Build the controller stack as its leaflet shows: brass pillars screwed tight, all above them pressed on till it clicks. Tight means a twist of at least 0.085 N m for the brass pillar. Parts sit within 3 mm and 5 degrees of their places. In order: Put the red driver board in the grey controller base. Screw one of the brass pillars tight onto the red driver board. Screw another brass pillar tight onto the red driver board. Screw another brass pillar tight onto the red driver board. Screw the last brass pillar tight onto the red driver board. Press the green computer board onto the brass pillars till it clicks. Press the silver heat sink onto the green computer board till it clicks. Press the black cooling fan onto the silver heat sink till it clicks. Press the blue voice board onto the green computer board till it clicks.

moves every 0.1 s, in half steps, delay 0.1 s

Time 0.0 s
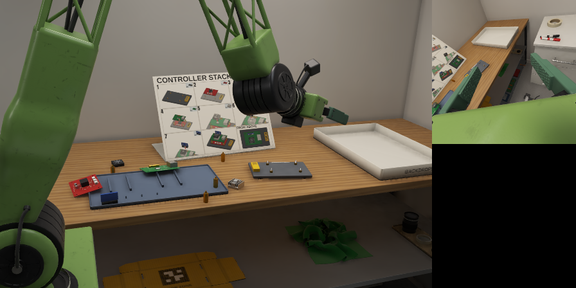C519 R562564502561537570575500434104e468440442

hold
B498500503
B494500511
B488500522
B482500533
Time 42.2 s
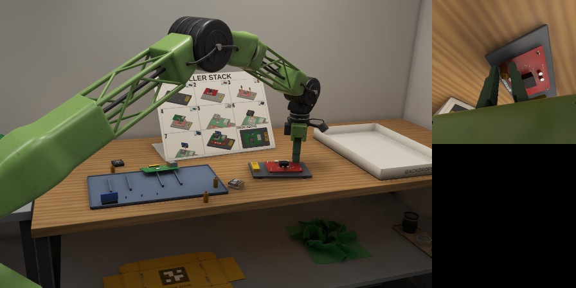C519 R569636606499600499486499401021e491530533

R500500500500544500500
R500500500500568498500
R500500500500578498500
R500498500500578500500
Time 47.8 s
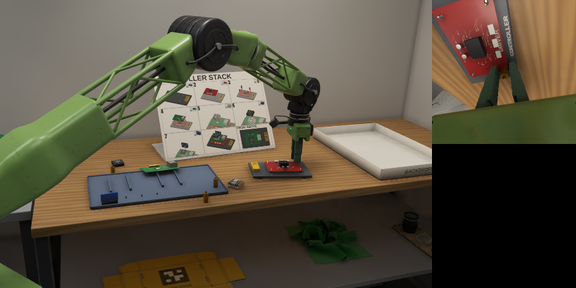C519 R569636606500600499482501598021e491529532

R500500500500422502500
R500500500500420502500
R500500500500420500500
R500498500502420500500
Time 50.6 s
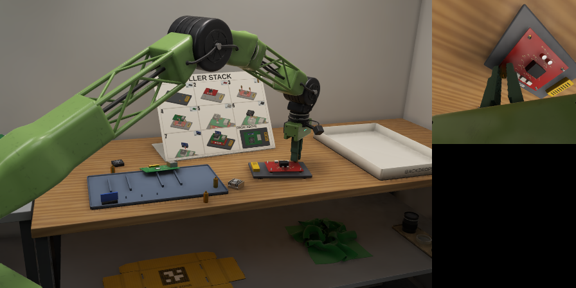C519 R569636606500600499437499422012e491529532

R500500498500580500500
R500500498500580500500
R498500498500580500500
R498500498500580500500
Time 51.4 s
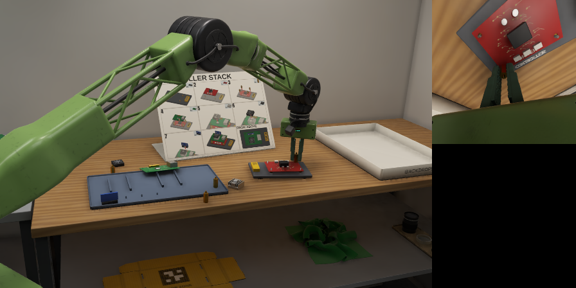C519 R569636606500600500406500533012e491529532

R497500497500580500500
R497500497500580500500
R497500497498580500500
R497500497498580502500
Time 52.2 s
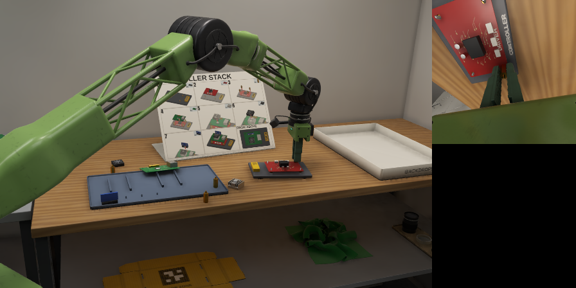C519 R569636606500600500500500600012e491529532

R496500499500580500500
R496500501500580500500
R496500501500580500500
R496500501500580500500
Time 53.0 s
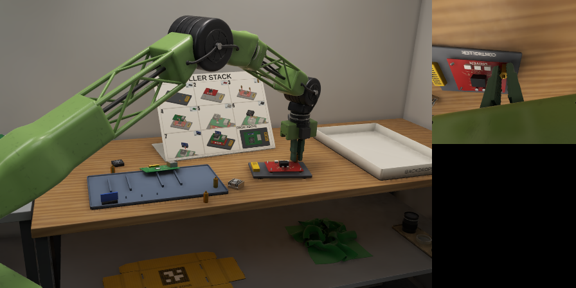C519 R569636605500600500595500533012e491529532

R497500503500578500500
R497500503500578500500
R497500503500580500500
R500500502498580500500
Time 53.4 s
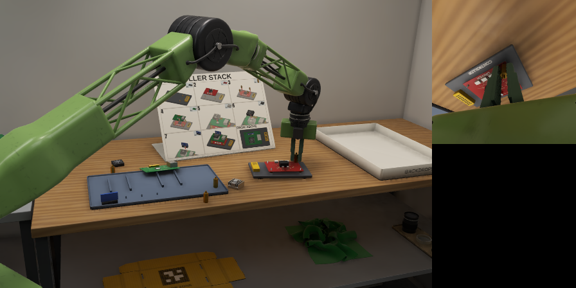C519 R569636605500600500596500473012e491529532

R500500502498564500500
R500500502500532500500
hold
hold
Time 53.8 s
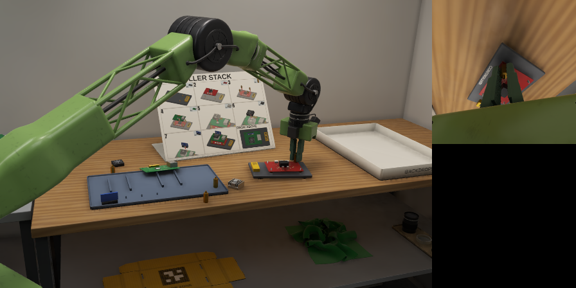C519 R569636605499600499579500439012e491529532

R500500502500494500515
R500500502500482500508
R500500502500456500500
R500500500500432500500
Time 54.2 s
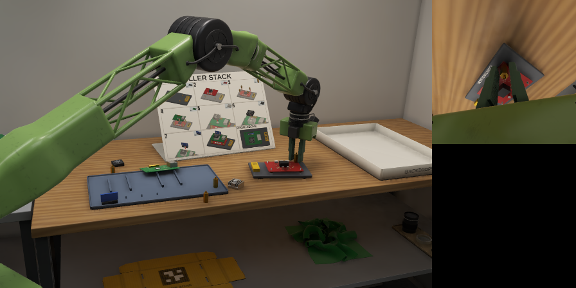C519 R569636606500600499585500448021e491529532

R500500500502422500500
R500500498502420500500
R500498500500418500500
R500500502500418500500
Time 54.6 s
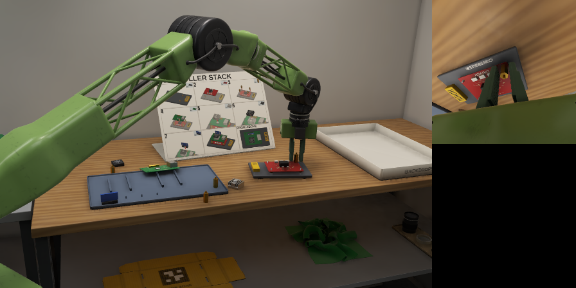C519 R569636606500600500600500505021e491529532

R500502500500420500500
R500500498500422500500
R500500500500420502500
R500500500500420502500
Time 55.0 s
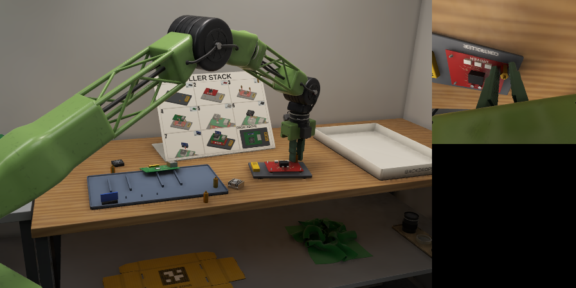C519 R569636606500600500579500562020e491529532

R500500500500420500500
R498498500500420500500
R500500500500420500500
R500502500500420500500
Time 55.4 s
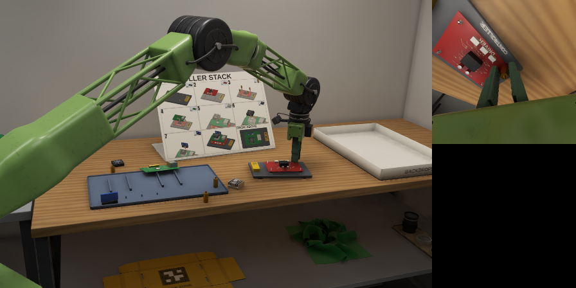C519 R568636606500600499528501596021e491529532

R500500500500422500500
R500498500500422500500
R500500500500420502500
R500500500500420502500
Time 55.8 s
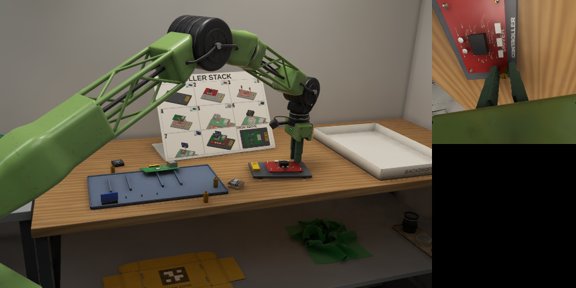C519 R569636606500600499468501595021e491529532

R500502500500420500500
R500500500500420500500
R500500500500420500500
R500500500500420500500
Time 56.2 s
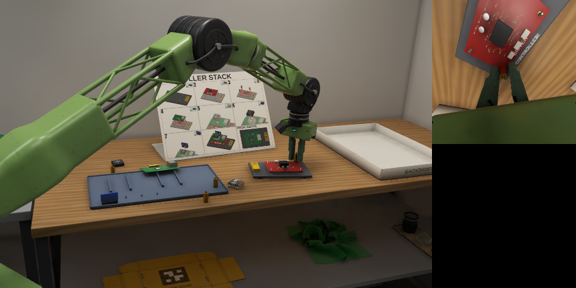C519 R569636606500600499419500559021e491529532

R500498500500420500500
R500500500500420502500
R500502498500422502500
R500500500500422500500
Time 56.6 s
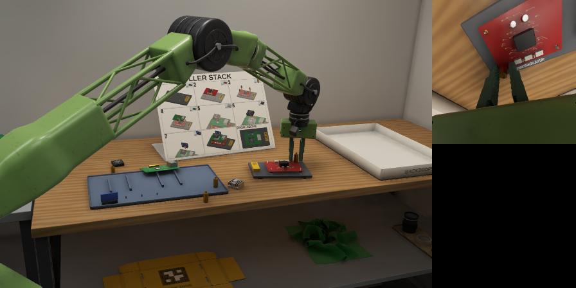C519 R569636606500600499400500501021e491529532

R500498500502420500500
R500500500500420500500
R500500500500420500500
R500500502500420500500
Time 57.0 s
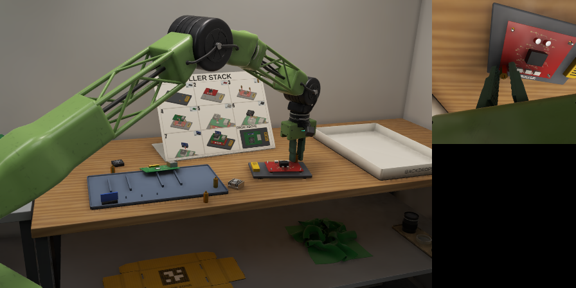C519 R569636606500600499418500443021e491529532

R500500500500420500500
R500502500500420502500
R500500500500420502500
R500500500500436500500
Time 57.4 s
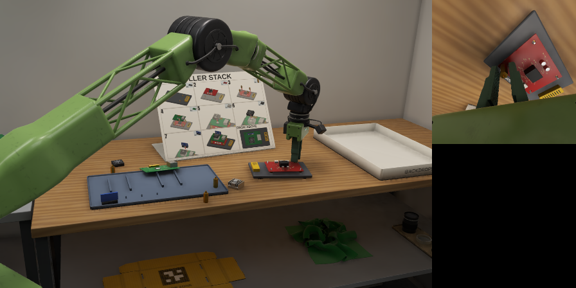C519 R569636606499600499466499406021e491529532

R500498500500468500500
hold
hold
hold
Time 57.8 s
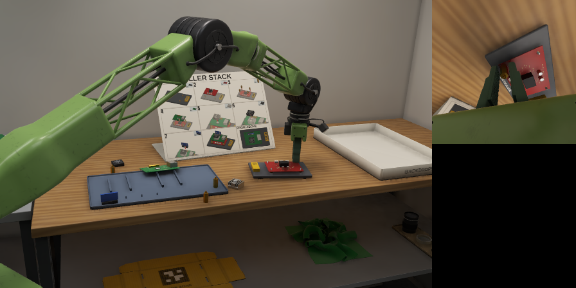C519 R569636606499600499487499401021e491530533

R500500500502508500486
R500500500500518500500
R500500500500542498500
R500500500500566498500
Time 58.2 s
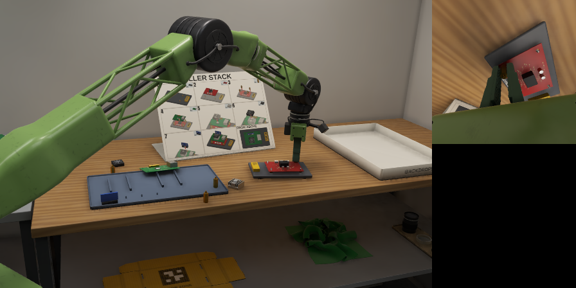C519 R569636606500600499477499403013e491530532

R500500500500578500500
R498500500500580500500
R498500500500578500500
R498500500500578500500
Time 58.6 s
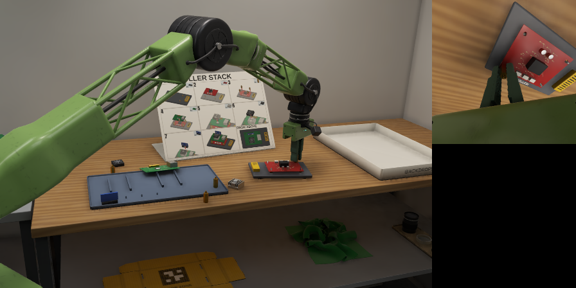C519 R569636606500600500427500432012e491529532

R498500500500578500500
R498500500500578500500
R498500500500580500500
R498500500498580500500
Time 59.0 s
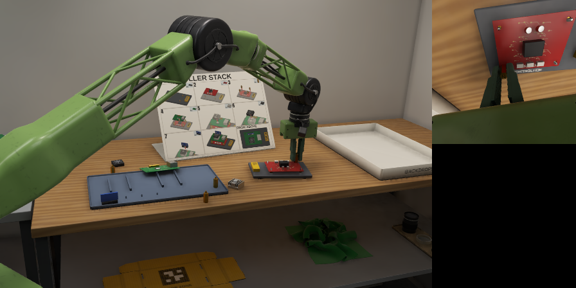C519 R569636606500600500401500486012e491529532

R498500500498578500500
R498500500500578500500
R498500500500578500500
R498500500500578500500
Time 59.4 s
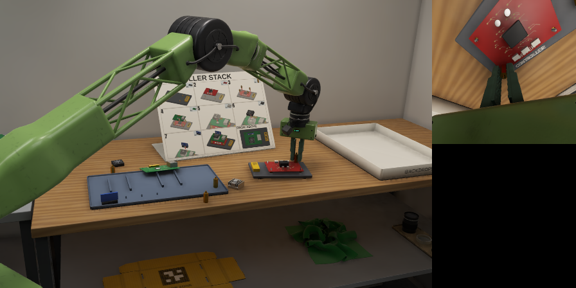C519 R569636606500600500411500545012e491529532

R498500500500578500500
R498500500500580500500
R498500500500580500500
R498500500500578500500
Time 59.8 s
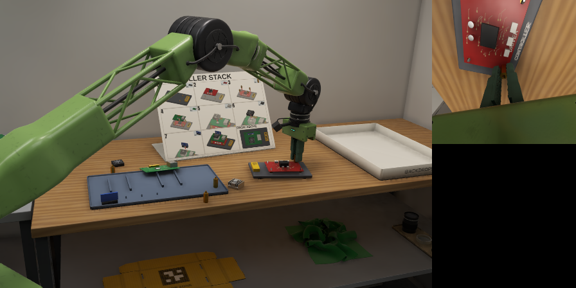C519 R569636606500600500452500588012e491529532

R498500500500578500500
R498500502498578500500
R498500502498578500500
R498498502500578500500
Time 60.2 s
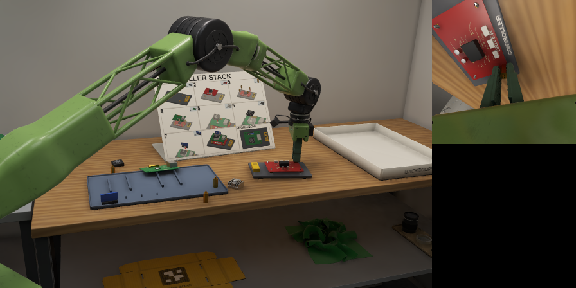C519 R569636606500600499510501599012e491530532

R498498502500578500500
R498498502500578500500
R498498502500580500500
R498498502500580500500
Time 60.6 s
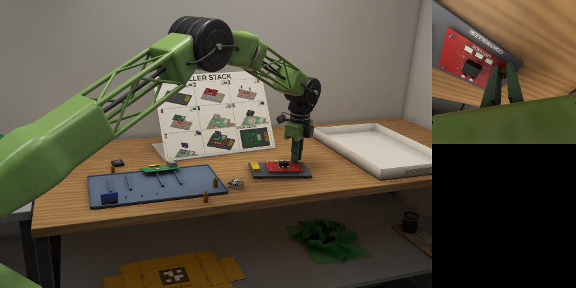C519 R569636606499600500565501576012e491529532

R498498502500578500500
R498498502498578500500
R498498502498580500500
R498500502500580500500
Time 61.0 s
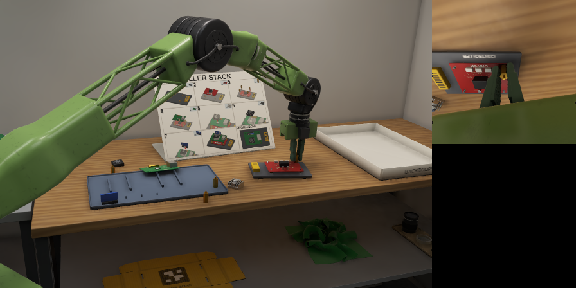C519 R569636606500600499597501525013e491529532

R498500500500568500500
R498500500500538500500
R498500500500512500500
hold
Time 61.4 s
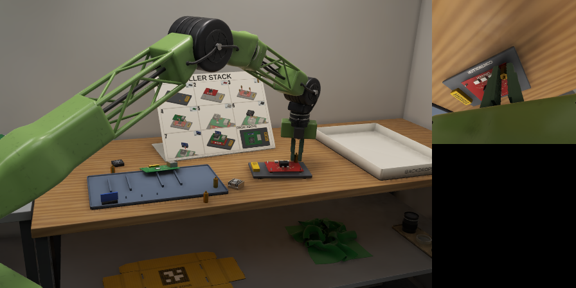C519 R569636606500600500599500486013e491529532

hold
R498498500500500500515
R498498500500500500509
hold
hold
